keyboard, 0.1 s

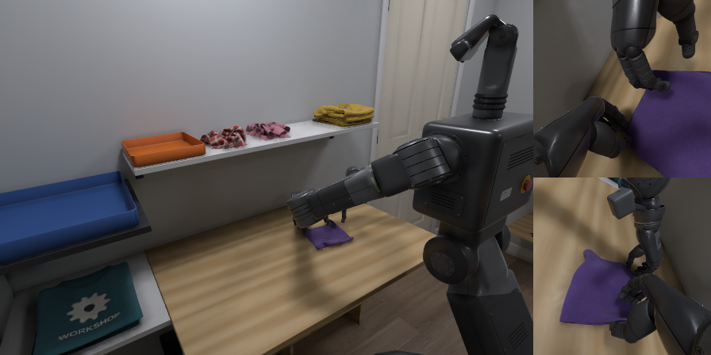R 279 659 1169, 14 99 -8, -99 14 1, 44, tips 15 17 124, 21 76 125, 4 76 125, -12 77 121, -28 79 109. L 139 697 1176, -3 100 2, -20 1 -98, 14, tips 15 -32 124, 21 -61 125, 4 -61 125, -13 -62 122, -28 -64 109. Base. Camera 1493, -2 35 94, 100 5 0

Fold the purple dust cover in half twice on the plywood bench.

R> x1 L> w1 x9 index 0 1 0 middle 0 1 0
